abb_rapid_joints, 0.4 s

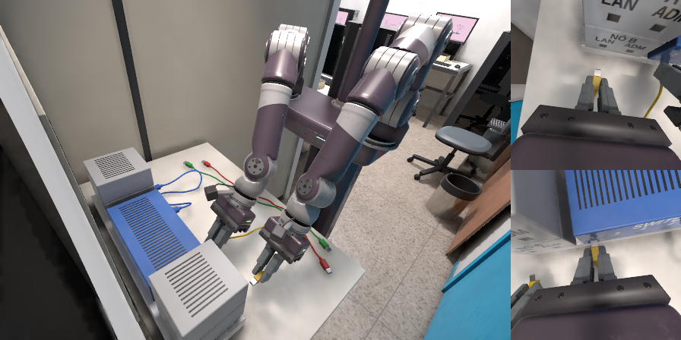R joints -37 57 19 69 105 -21 106, 574 101 863, 58 0 -82, 0 -100 0, 13. L joints 6 6 91 49 66 3 108, 528 228 861, 54 1 -84, 0 -100 0, 13. Torso joints 731. Base. Camera 773 397 1377, -57 -54 -61, -74 66 11
T_ROB_R: MoveAbsJ [-36.9,56.9,18.5,69.3,104.6,-20.8,105.8], vmax, fine, tool0;
T_ROB_R: g_MoveTo 13.4;
T_ROB_L: MoveAbsJ [6.1,6.1,91.3,48.9,66.5,3.1,108.4], vmax, fine, tool0;
T_ROB_L: g_MoveTo 13.4;
Set_torso [731.1];
Set_base [0.0,0.0,0.0];

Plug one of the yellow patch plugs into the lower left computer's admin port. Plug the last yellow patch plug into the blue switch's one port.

T_ROB_R: MoveAbsJ [-35.9,60.0,15.0,68.0,108.5,-20.7,100.8], vmax, fine, tool0;
T_ROB_R: g_MoveTo 0.3;
T_ROB_L: MoveAbsJ [6.1,6.6,90.9,48.9,66.4,3.2,108.5], vmax, fine, tool0;
T_ROB_L: g_MoveTo 0.4;
Set_base [0.1,0.0,0.0];
